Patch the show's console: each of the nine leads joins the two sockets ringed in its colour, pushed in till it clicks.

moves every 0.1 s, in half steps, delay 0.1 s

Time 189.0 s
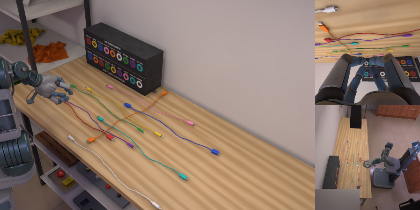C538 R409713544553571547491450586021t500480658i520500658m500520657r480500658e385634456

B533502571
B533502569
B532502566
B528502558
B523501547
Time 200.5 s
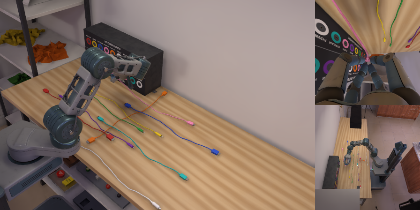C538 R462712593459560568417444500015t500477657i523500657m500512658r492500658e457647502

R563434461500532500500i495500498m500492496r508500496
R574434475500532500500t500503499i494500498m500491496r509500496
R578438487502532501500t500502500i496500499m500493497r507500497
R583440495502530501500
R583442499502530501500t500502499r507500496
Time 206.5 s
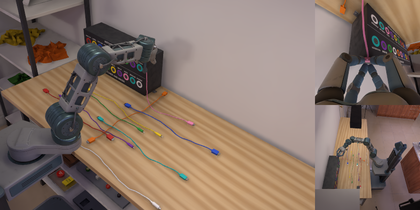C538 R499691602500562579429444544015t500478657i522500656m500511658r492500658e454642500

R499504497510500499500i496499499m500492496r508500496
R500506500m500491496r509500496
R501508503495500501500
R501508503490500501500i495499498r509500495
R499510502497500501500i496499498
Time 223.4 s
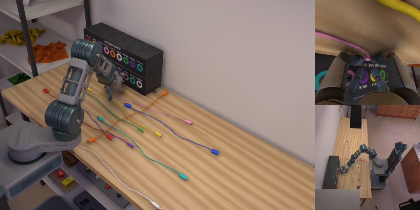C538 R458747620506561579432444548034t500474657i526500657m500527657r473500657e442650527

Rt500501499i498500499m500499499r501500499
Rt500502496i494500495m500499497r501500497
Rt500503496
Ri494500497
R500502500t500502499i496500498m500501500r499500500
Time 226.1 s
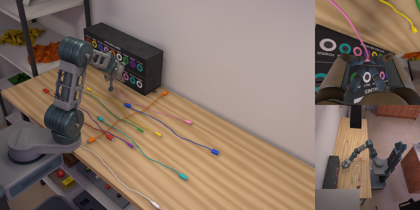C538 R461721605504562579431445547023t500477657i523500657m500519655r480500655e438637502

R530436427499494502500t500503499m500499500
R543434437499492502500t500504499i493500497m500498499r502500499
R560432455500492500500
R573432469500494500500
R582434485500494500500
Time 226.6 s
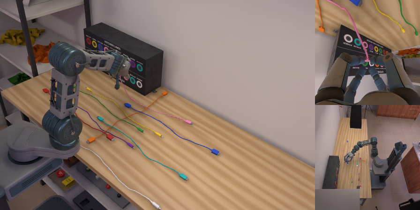C538 R471704587500562579429445543021t500477657i522500657m500518655r481500655e436634483

R585438496502494501500
R586440501502494501500
R584444509
R570456527500496500500i495500498
R556472546500496500500i494500498
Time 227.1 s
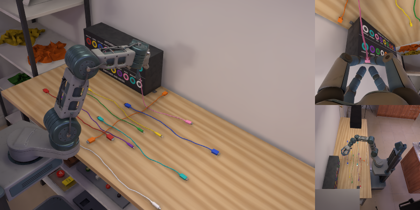C538 R490688585496562579427444540021t500477657i522500657m500517655r482500655e449638487

R531496561
R508514564
R495520553
R496522537t500503499i495500498r500500501
R499522521t500502499i496500498m500501501r499500501
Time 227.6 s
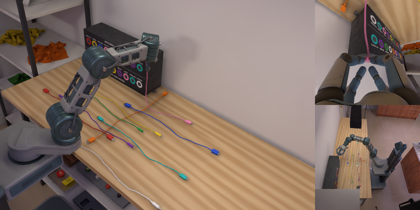C538 R500687599494562578426444538021t500477657i522500657m500517655r482500655e458645500

R499518509m500502501r498500501
R499514502504500500500
R501510498i497500499
R501506498494500499500
R501506503485500498500
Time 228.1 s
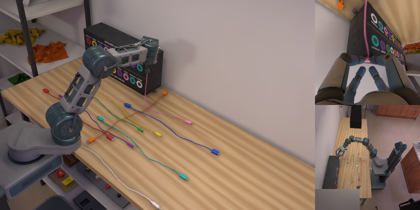C538 R499691602494560580426444537022t500477657i522500657m500519655r480500656e458645501

R499508502497500501500
R501508498512500503500i496500499m500499500r501500500
R501508498503500502500t500503499i495500498
R501508503487502499500m500498499r502500499
R501508503491502499500i495500498
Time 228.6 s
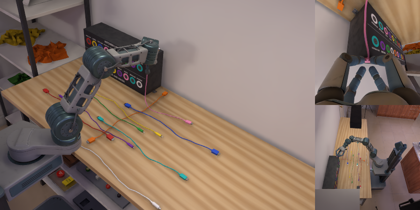C538 R499691602494561579426444537022t500478657i522500657m500518656r481500656e459645501

R501508498504500500500
Re506504487
R501508498502500501500
hold
hold
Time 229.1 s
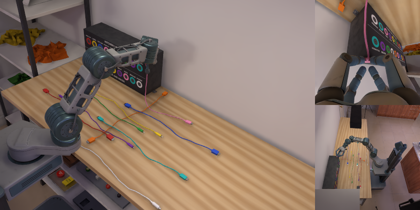C538 R499691602495561579426445538020t500478657i522500657m500517655r482500655e459646501

R500506500
R502504501496500502500
R502504501494500501500
R502504501496500500500
R500504500496500500500
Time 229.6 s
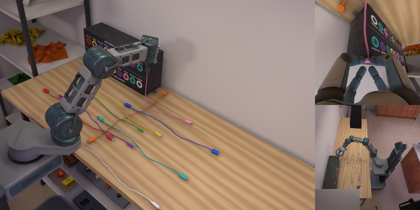C538 R499691602494563577426445539020t500478657i522500657m500517655r482500655e459646501

hold
hold
R501500498t500505498i492500497m500497499r504500499
R501496498t500511495i483500492m500487494r513500494
R500492496t500518490i473500484m500478487r522500487
R497490493500502500500t500514493i479500489m500488493r512500493
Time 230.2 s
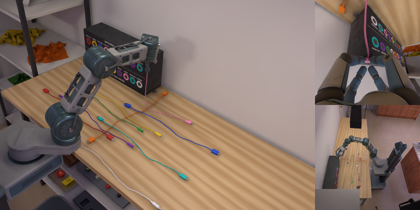C538 R500691602494564576426446540016t500478657i521500657m500513653r486500653e459646502

R492488483500506500500t500507497i488500495m500501500r499500500
R481488470500512500500m500501500
R470490453500520500500
R458496446500528500500i487500494
R447516453500532500500t500509496i486500493m500497498r503500498
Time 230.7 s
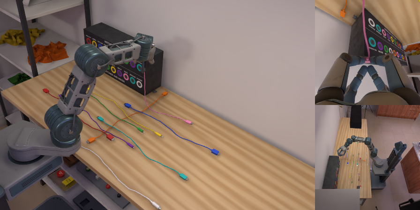C538 R496688596501564577430445546014t500478656i521500657m500511652r488500652e451640494

R436538466500534500500t500511495i483500491m500494497r506500497
R429558485498532499500t500513494i480500489m500491495r509500495
R426570502497530501500t500515493i477500487m500489494r511500494
R429578517497528501500t500516491i475500485m500487492r513500492
R435582526497528501500t500518490i472500483m500485490r515500490
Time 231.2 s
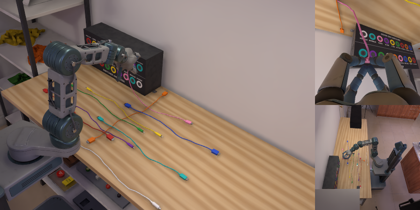C538 R480699589523563574446445564011t500479656i521500656m500509651r490500651e431632483

R440582533498528499500
R443582540498528499500t500517491
R447580548498528499500
R456578553500528500500
R468572556500524500500
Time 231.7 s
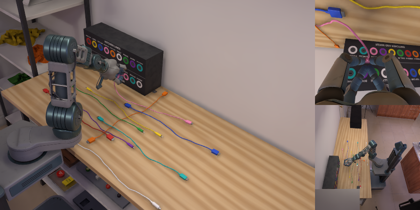C538 R465720598541564565464446576010t500479656i520500656m500509651r490500651e426633502

R482562557500520500500
R503544553500514500500
R518528546500508500500
R524514533
R520508521
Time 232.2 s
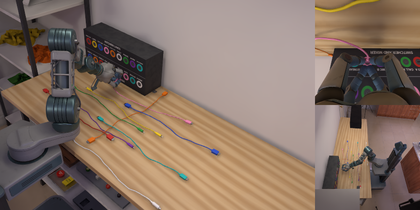C538 R462734612550563559476445580010t500479656i520500656m500509651r490500651e420640528

R510502511t500515493i475500486m500489493r511500493
R504500505t500509496i483500492m500497498r503500498e505508499
Rt500506498i488500495m500501501r499500501
hold
Ri487500494
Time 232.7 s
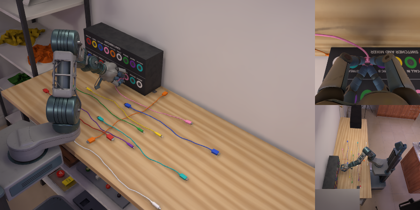C538 R465735615550564558476445580013t500479656i521500657m500510652r489500652e422642530

R498500499
hold
hold
hold
R504500505497500501500t500512494i481499490m500493495r508500495
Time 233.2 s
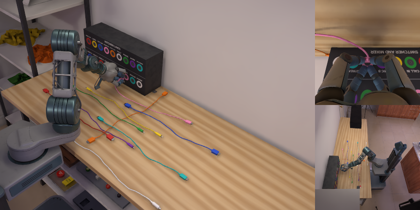C538 R465735615550564559476445580014t500478657i521500657m500511652r488500653e422642530

R506500509495498501500t500513493i479499488m500491494r509500494
R507500511493498503500t500513494r509500495
R509498508496498502500
R506498509497498501500
R507500504
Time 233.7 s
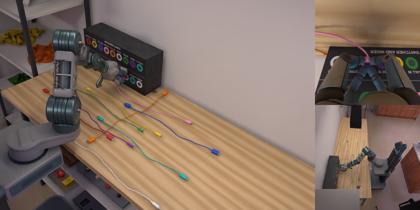C538 R467735617548566557476448582012t500479656i521500656m500509651r490500651e423642531

R504500505i480499489
R504500505502500501500
R504500505502500504500
R506502506502500504500
R506502506499500497500t500516492i475499486m500488493r512500492
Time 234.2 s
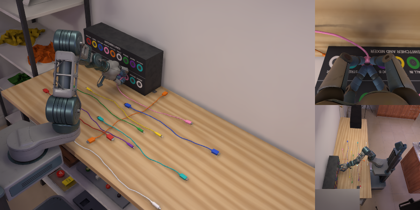C538 R468735618547567557476448582012t500479656i521500656m500509651r490500651e424643531

R506500509497500493500t500519490i471499482m500484489r516500489
R507500511t500522488i467499478m500480486r520500486
R510500511502500501500t500524486i463499474m500477483r523500483
Rt500527483i460499470m500474479r527500479
Rt500528483i459499468m500473478r528500477
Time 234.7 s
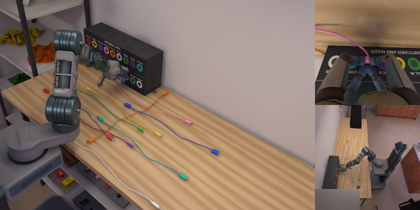C538 R468735619548568556476449583009t500480656i520500656m500508650r491500651e424643532

hold
Ri459499468
R507500507504500498500
R506500506512500491500
R503500502523502486500
R502498501527502483500
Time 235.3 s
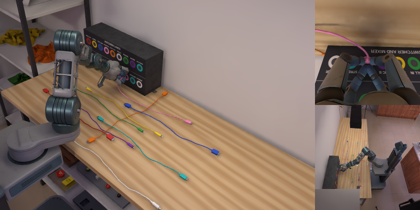C538 R468735619548567557475448582009t500480655i520500656m500508650r491500651e424643532

R502498501526500481500
R502498501524500480500
R502500501524500480500
R502500501524500480500
R501498503523500481500
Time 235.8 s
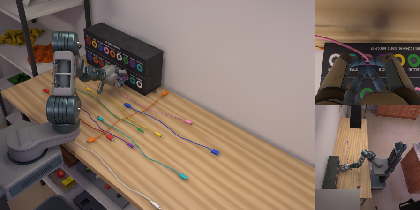C538 R467735618558543569466436569009t500480655i520500656m500508650r491500651e419649539

R505498508
R511496513505500496500
R513494517
R516494519
R516496519
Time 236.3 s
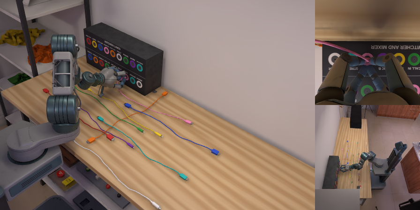C538 R467736618560534572461434564009t500480655i520500656m500508650r491500651e416654545

R513498517503500499500
R513500517
R515500518
hold
hold
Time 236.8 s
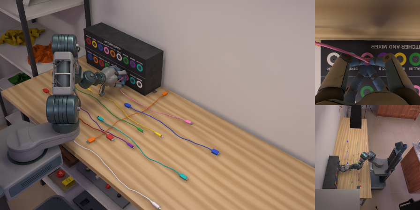C538 R468735619560534572461434564008t500480655i520500655m500508650r491500651e417654545

R510500511
R504500505501500498500
R502500501
R499500497500500500500
R498502496
R498502496t500526484i461500471m500476480r525500480
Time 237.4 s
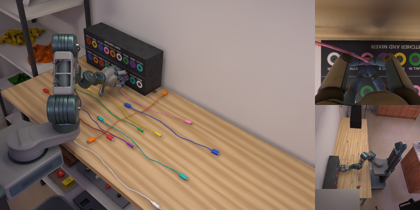C538 R468735619560534572461434564009t500480655i520500656m500508650r491500651e416653544

R498500496t500521488i467500478m500482487r519500486
Rt500524486i464500475m500478484r523500483
Rt500527484i460500470m500475480r526500479
Rt500528482i458500467m500473477r528500476
Rr528500477
hold
Rt500522488i467500478m500479484r522500484
Rt500508496i488500494m500492495r508500495
